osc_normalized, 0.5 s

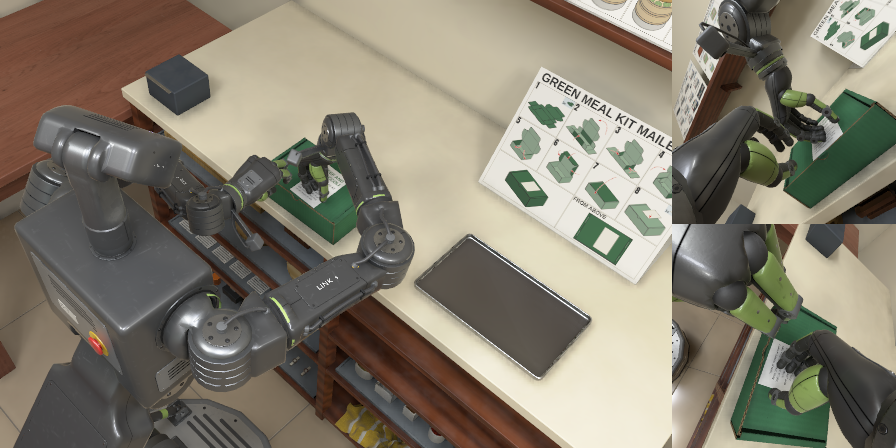R 513 38 937, -4 -23 -97, 20 95 -24, 30, tips 15 24 125, 21 68 125, 4 70 125, -12 70 122, -27 72 109. L 441 86 980, 63 25 -74, -78 12 -62, 18, tips 15 -31 125, 24 -64 125, 6 -64 125, -10 -40 66, -21 -39 60. Base. Camera -273 -686 2084, 50 42 -76, 68 -73 5

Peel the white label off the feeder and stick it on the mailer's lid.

[-0.106, -0.006, -0.006, 0.000, 0.000, 0.000, 0.35, 0.000, 0.000, 0.000, 0.000, 0.006, -0.003, 0.000, 0.000, 0.000, 0.000, 0.000, 0.000, 0.000, 0.000, 0.000, 0.000, 0.000, 0.000, 0.000, 0.000, 0.000, 0.61, 0.000, 0.000, 0.000, 0.000, 0.000, 0.000, 0.000, 0.000, 0.000, 0.000, 0.000, 0.000, 0.000, 0.000, 0.000, 0.000, 0.000, 0.000]
